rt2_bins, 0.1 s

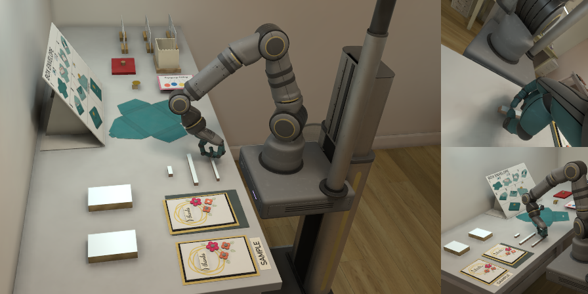R 299 13 14, 0 1 -100, -90 43 0, 0, tips 14 29 91, 16 47 92, 6 37 58. Base. Camera 587 1155 900, -22 -79 -58, -97 21 7

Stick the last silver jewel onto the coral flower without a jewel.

0 131 141 131 128 128 130 255 128 128 128 128 128 128 128 128 128 128 128 128
